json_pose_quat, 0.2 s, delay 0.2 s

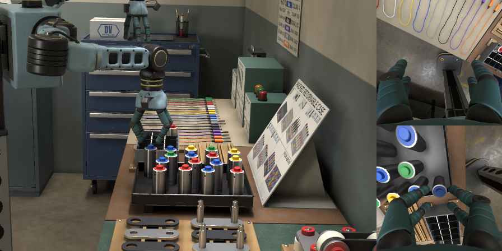R 272 -424 141, 0 1 -100, -82 57 0, 33, tips 19 -25 131, 19 24 131, -19 24 131, -19 -25 131. L 465 173 337, 0 0 -100, 0 -100 0, 112, tips 19 66 131, 19 -66 131, -19 -66 131, -19 66 131. Base. Camera -364 -1911 603, 43 86 -26, 90 -44 3
{"right": {"position": [0.272, -0.424, 0.141], "rotation": [0.002, -0.461, 0.887, 0.002], "gripper": 0.033, "thumb": [0.019, -0.025, 0.131], "index": [0.019, 0.024, 0.131], "middle": [-0.019, 0.024, 0.131], "ring": [-0.019, -0.025, 0.131]}, "left": {"position": [0.465, 0.173, 0.337], "rotation": [0.000, -1.000, 0.000, 0.001], "gripper": 0.112, "thumb": [0.019, 0.066, 0.131], "index": [0.019, -0.066, 0.131], "middle": [-0.019, -0.066, 0.131], "ring": [-0.019, 0.066, 0.131]}, "base": [0.000, 0.000, 0.000]}

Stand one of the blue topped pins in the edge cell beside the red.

{"right": {"position": [0.271, -0.425, 0.105], "gripper": 0.018, "thumb": [0.019, -0.016, 0.131], "index": [0.019, 0.017, 0.131], "middle": [-0.019, 0.014, 0.131], "ring": [-0.019, -0.017, 0.131]}, "left": {"position": [0.464, 0.173, 0.337]}}
